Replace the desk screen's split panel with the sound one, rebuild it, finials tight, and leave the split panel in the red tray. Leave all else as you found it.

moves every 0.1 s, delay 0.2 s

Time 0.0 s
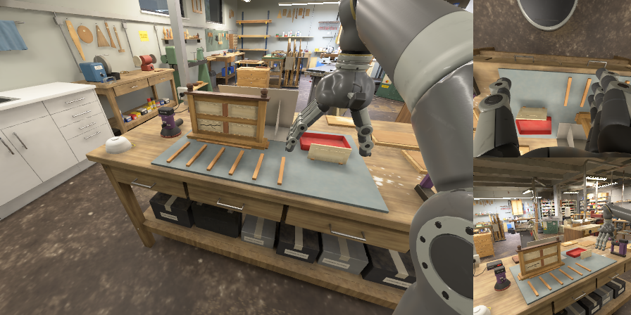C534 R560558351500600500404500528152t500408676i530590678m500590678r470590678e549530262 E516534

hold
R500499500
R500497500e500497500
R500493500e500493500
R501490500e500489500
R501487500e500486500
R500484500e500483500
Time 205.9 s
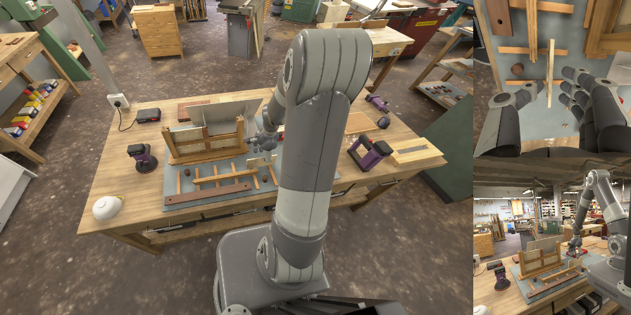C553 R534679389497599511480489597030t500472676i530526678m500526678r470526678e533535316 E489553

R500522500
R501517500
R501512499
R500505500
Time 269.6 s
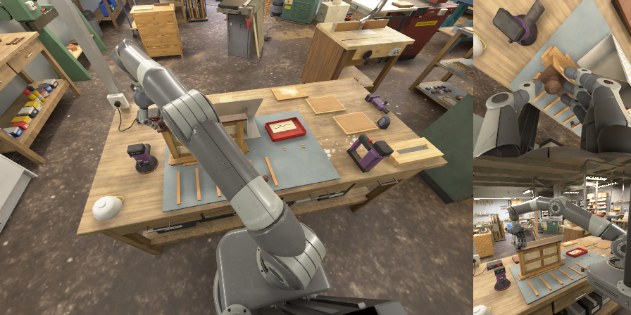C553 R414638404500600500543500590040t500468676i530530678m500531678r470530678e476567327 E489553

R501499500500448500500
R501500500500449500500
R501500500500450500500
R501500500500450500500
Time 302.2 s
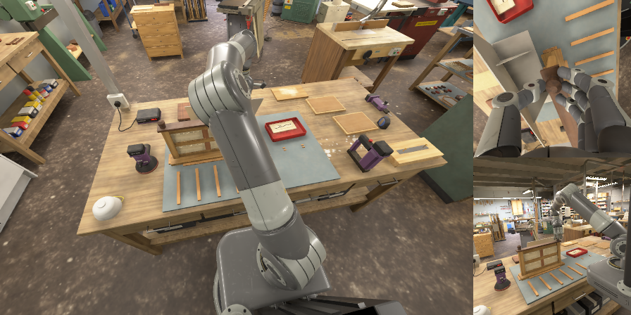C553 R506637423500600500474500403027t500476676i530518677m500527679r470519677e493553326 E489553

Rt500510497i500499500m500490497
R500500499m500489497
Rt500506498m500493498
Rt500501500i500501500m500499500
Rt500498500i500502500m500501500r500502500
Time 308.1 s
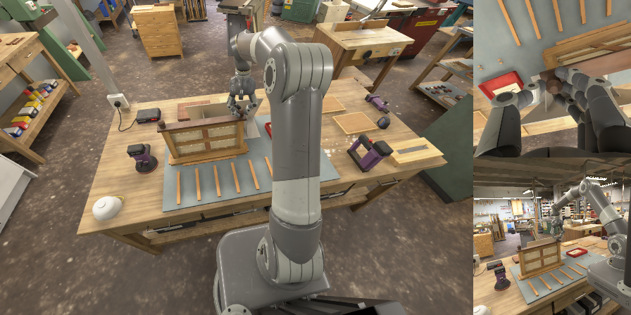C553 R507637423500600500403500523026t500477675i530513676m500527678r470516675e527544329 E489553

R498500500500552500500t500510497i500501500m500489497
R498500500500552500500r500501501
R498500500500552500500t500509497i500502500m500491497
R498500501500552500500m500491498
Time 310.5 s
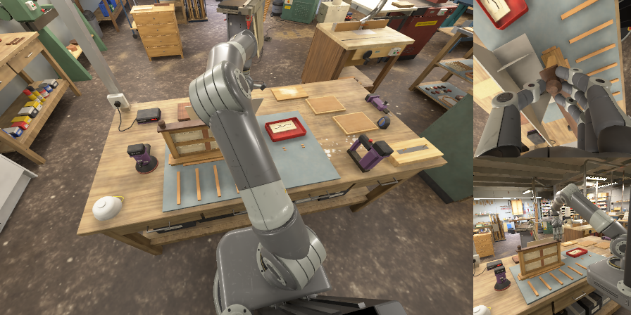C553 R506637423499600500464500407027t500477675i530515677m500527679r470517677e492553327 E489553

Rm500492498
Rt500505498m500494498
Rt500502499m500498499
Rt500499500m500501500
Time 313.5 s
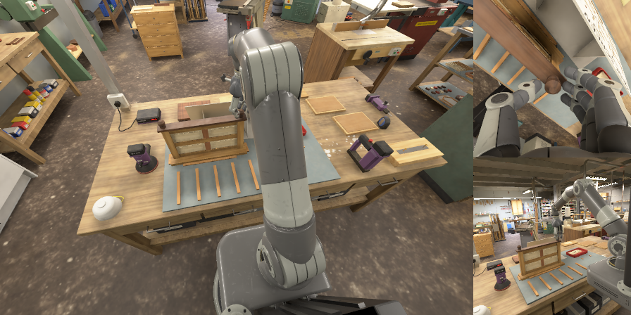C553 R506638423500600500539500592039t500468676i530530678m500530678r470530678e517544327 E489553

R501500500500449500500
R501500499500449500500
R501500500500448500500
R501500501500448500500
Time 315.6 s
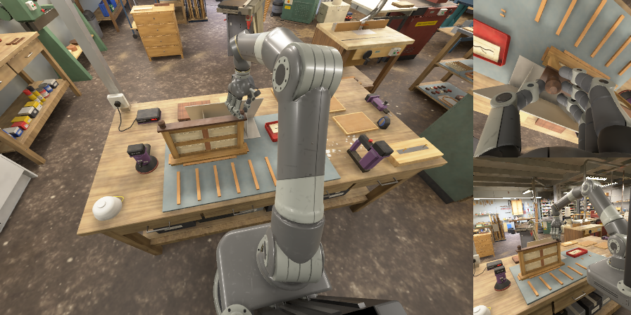C553 R507638423500600500420500439027t500476675i530518677m500527678r470520677e533545331 E489553

R499499499500551500500t500512496i500497500m500488497
R499499499500552499500r500498500
R499499499500552499500
R499499499500552500500t500511496
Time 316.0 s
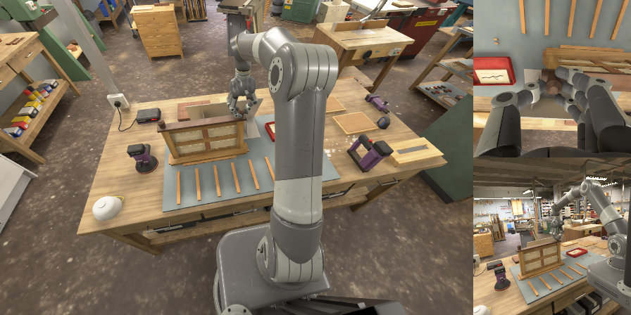C553 R507638423500600500400500498027t500477675i530513676m500527678r470516676e528544330 E489553

R498499500500552500500t500510497i500501500
R498499500500552500500t500509497m500489497r500501500
R498500500500552499500t500508498i500502501m500490498r500501501
R499500500500552499500r500502501
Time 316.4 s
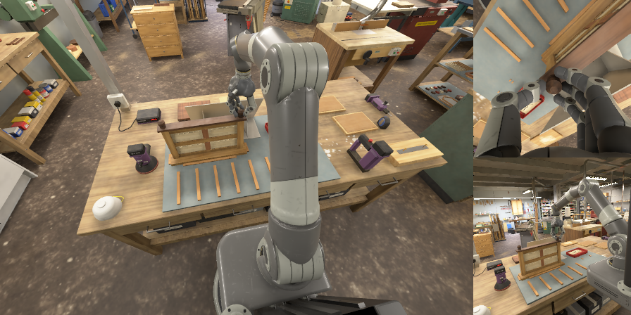C553 R506638423500600500422500563027t500477675i530512676m500527678r470515676e525544329 E489553

R499500500500552500500
R499500501500552500500t500508497i500501500m500491498
R499500501500552500500t500507498i500502500m500492498r500501500
R499500501500552500500t500506498r500502500
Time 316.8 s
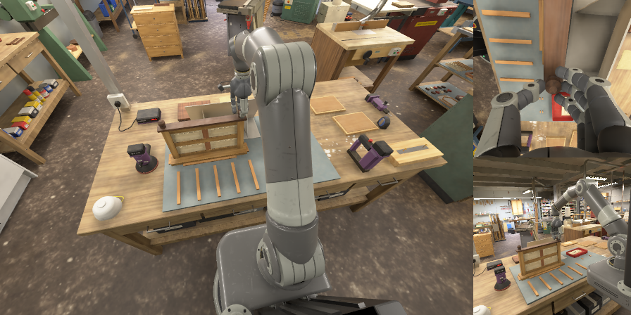C553 R506638422500600500500500600027t500476676i530514677m500526679r470516677e519544328 E489553

R499500501500552500500t500505498m500493498
R499500501500552500500
R500500501500552500500t500507498m500492498
R500500501500553500500t500509497i500499500m500491497r500499500
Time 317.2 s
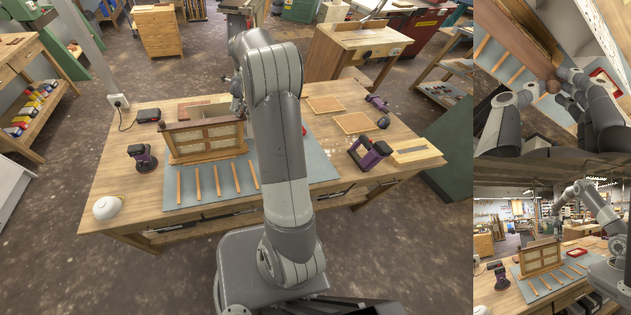C553 R506638423500600500564500577027t500476676i530516677m500526679r470518677e515544327 E489553

R500500502500554500500r500498500
R500500502500555500500i500498500m500490497e482506499
R501500501500555499500
R501500501500554499500
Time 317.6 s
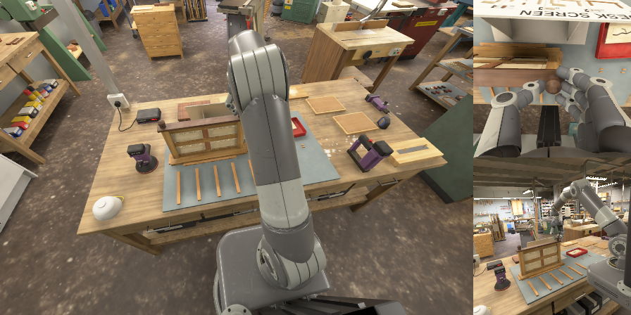C553 R505638423499600500600501496027t500476676i530515677m500527678r470517677e507546327 E489553

R501500501500554500500
R501500501500555500500t500507498i500501500m500491498r500501500
R501500501500555500500t500506498
R501500500500554500500
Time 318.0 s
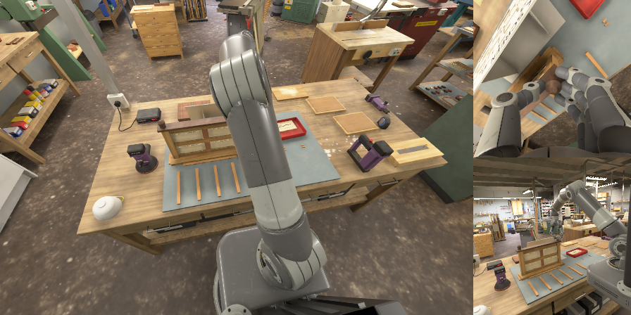C553 R506638423500600500572500431027t500476675i530514677m500527678r470516677e502548327 E489553

R501500500500554500500
R501500500500554500500
R501500499500546500500
R501500500500525500500
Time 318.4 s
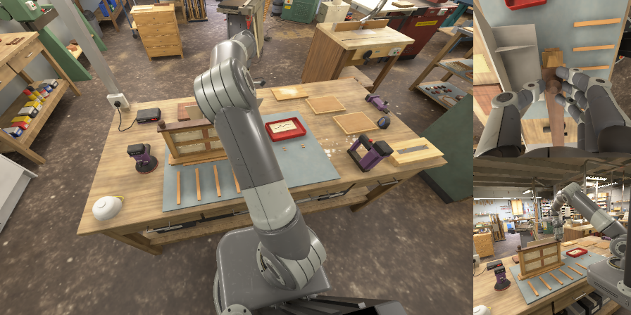C553 R506638423500600500487500401027t500476676i530515677m500527679r470517677e493553327 E489553

R500500500
hold
hold
Rt500504499m500494498
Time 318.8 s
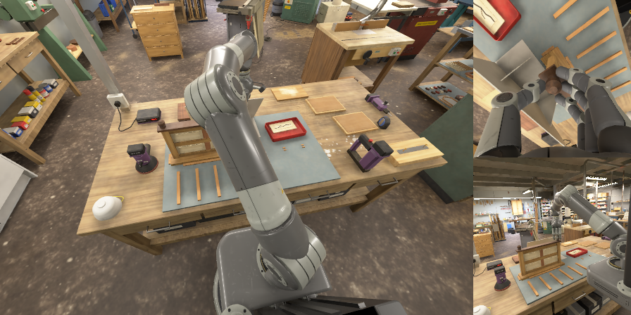C553 R506638423500600500455500410027t500476676i530515677m500527679r470517677e491554327 E489553

Rt500501500m500499500
Rt500499500i500501500m500501500r500501500
Rt500497500i500503500m500503500r500503500
Rt500496500i500505500m500504500r500505500
Rt500493500i500510501m500506500r500509501
Ri500511501m500503500r500509501
Ri500509501m500499499r500507501
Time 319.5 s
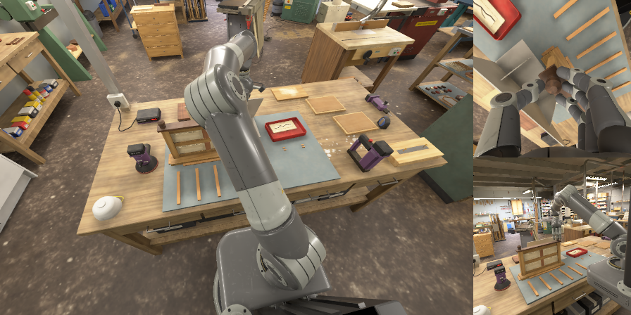C553 R506638423500600500456500410033t500474676i530517677m500530679r470519677e491554327 E489553

Ri500506501r500505501
Ri500503500
R500500500500491500500
R500500500500469500500i500501500
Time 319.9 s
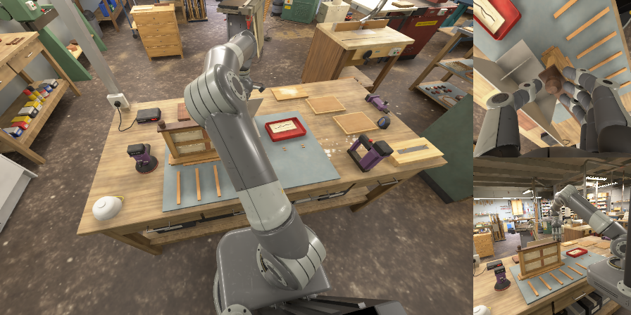C553 R506638423500600500456500410040t500468676i530528678m500531678r470528678e491554327 E489553

R500500500500451500500
R500500499500444500500
R500499499500443500500
R499499500500444500500
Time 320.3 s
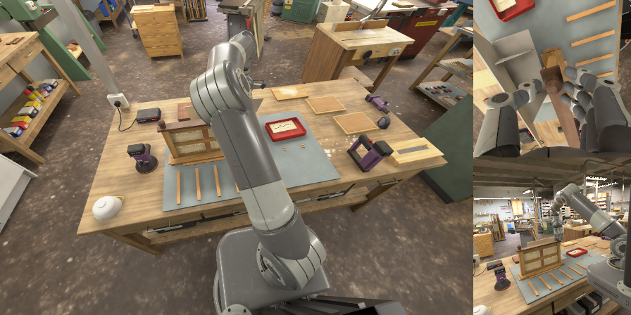C553 R506638423500600500497500400039t500468676i530530678m500531678r470530678e495552327 E489553

R499500500500446500500
R500500500500446500500
R500500499500446500500
R500499499500446501500
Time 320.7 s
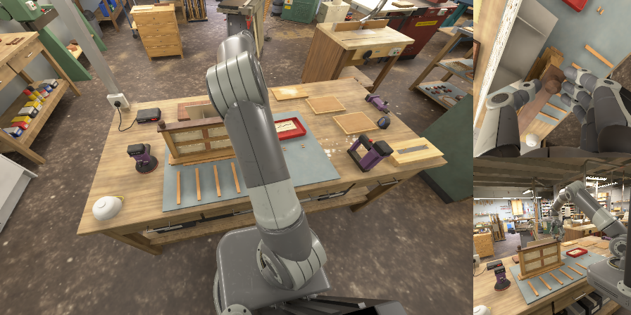C553 R506638423500600500580500440039t500468676i530530678m500531678r470530678e504547327 E489553

R500500499500446501500
R500500499500447500500
R500500499500448500500
R500500499500448500500
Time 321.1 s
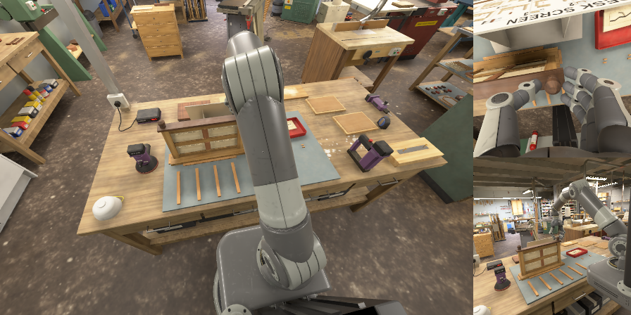C553 R506638423500600500598500518039t500468676i530530678m500531678r470530678e510545327 E489553

R501500500500448500500t500501500i500499500m500499500r500499500
R501499500500462500500t500505500i500495500m500491500r500495500
R500499500500484500500m500490500
R500500499t500505500i500495500m500495500r500495500
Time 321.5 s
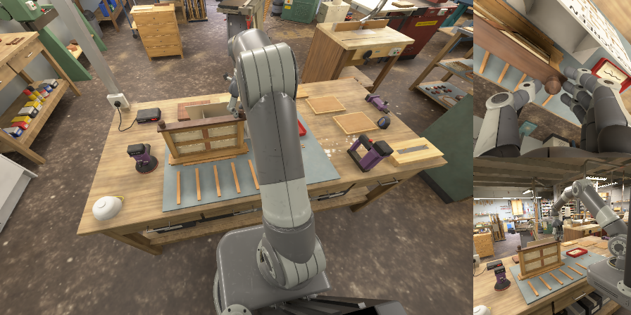C553 R506638423500600500558500581039t500468676i530529678m500530678r470529678e515544327 E489553

Rt500505500i500495500m500500499r500495500
Rt500502500i500495500m500500499r500495500
Rt500508497i500497499m500493498r500496499
R500500500t500515494i500494497m500487497r500493497
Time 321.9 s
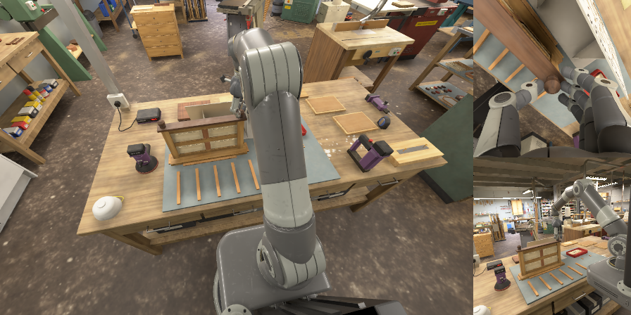C553 R506638423500600500552499585029t500473676i530523678m500526678r470523678e515544327 E489553

Rt500520492i500492497m500485496r500492497
R500500500500513500500t500518493i500494498
R500500501500535500500t500518494i500495499m500484496r500495499
R500500501500549500500t500517494
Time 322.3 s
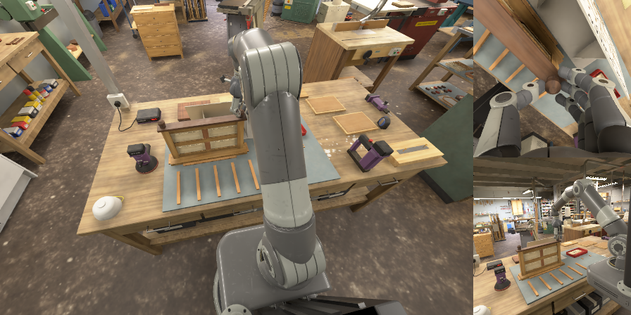C553 R506638422500600500553500585026t500476675i530518676m500526678r470517676e515544327 E489553

R500500502500552501500t500515495i500499500r500499500
R501500502500553501500t500512496i500501501m500486497r500502501
R502500502500554500500t500510497i500503501m500487497r500503501
R502500501500554500500t500509497i500503501m500488497r500504501
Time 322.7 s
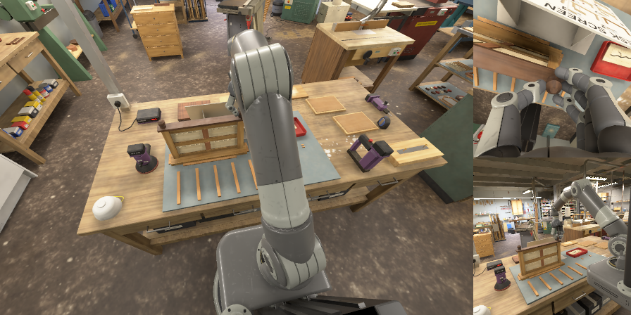C553 R506638423500600500593500537026t500477675i530513675m500526679r470512675e511545327 E489553

R502500501500554500500t500508498i500503501m500489498
R502500501500555500500t500507498i500503501r500503501
R501500501500555500500m500489497
R501501501500555500500t500507497
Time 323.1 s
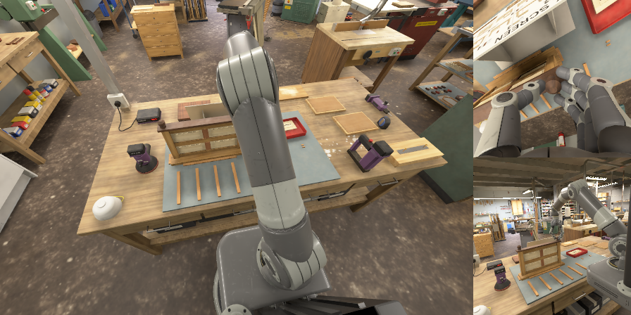C553 R506638423500600500590500457026t500476676i530516676m500526679r470516676e505547327 E489553

R501501500500554500500m500490497r500501500
R501500500500554500500t500506498i500501500m500491498
R501501500500556500500t500507498m500489497
R501501500500555500500t500509497i500499500m500488497r500499500
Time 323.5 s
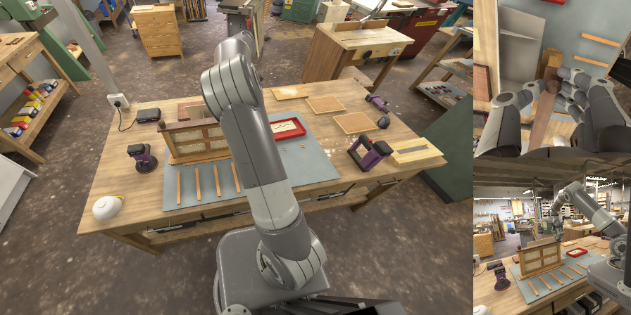C553 R506638423500600500529500404027t500476676i530518677m500526679r470517677e498550327 E489553

R499500500500537500500
R498500501500515500500t500510497m500487497r500498500
Rt500509497
R500500500m500488497
